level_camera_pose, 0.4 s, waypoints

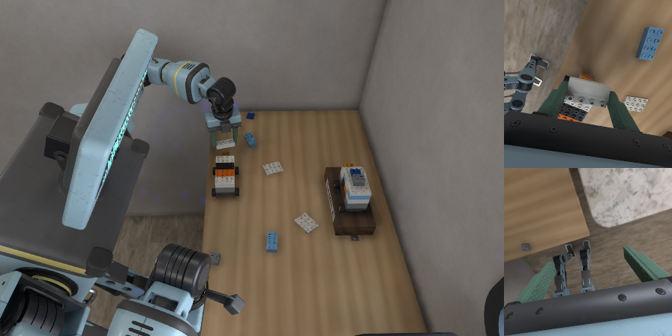R -107 771 295, 0 100 0, -6 0 -100, 110. L -93 945 982, 0 100 0, 96 0 26, 62. Base. Camera 1066, 0 74 67, 100 0 0
R473693324500600500494500400110 L477736495500600500596500526062 B500500500

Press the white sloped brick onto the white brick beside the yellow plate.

L477738484500600499600500503053
